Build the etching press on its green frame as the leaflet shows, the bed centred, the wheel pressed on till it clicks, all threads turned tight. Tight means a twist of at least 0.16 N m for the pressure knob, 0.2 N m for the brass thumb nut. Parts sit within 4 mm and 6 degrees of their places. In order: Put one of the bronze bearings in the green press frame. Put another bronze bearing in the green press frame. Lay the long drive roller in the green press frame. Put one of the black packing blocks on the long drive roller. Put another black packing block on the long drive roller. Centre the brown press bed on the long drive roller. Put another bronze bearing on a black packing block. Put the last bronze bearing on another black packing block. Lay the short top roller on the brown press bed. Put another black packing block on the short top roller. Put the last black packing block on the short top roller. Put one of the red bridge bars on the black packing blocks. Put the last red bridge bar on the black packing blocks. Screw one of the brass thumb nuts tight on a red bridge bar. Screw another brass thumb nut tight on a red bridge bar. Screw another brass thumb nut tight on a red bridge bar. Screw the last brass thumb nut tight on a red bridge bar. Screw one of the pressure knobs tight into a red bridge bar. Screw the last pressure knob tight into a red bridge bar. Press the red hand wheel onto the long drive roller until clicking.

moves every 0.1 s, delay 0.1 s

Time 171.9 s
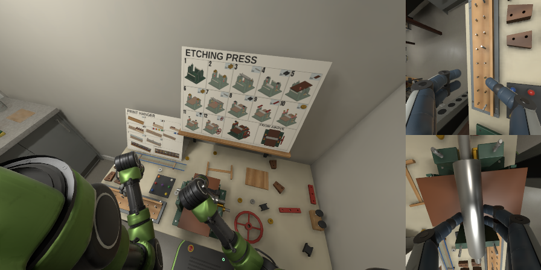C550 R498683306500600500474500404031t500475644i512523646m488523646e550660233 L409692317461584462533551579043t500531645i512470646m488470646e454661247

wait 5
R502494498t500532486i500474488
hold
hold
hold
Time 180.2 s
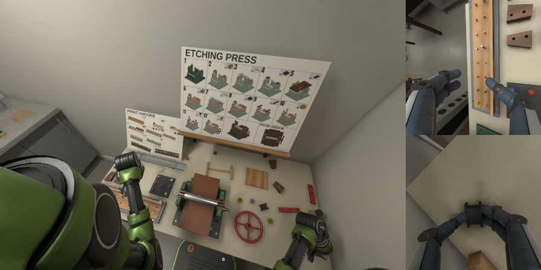C550 R627726258512599490428516568022t500481644i512521647m488521647e547660216 L409692318461584462533551579043t500531645i512470646m488470646e454661248

R491483505504505498500
R483482511509512496500
R471488519514520494500
R461493526520527493500
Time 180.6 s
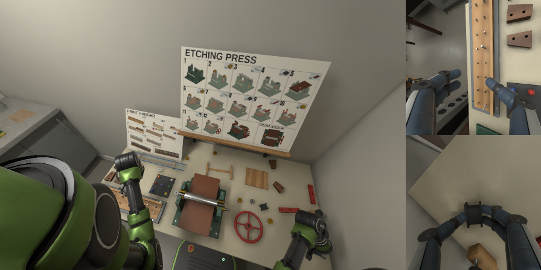C550 R623721261514599494434514574022t500481644i512521647m488521647e546660214 L409692318461584462533551579043t500531645i512470646m488470646e453661247

R453497531524532494500
R450498533528534496500
R448496531529536499500
R447494529529536502500
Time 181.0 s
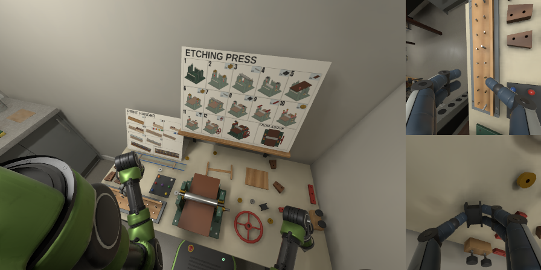C550 R609720272523596514463495593022t500481644i512521647m488521647e545658207 L409692318461584462533551579043t500531645i512470646m488470646e454661248

R446490525528537506500
R446487522527537510500
R445484518525537514500
R444481515523537518500
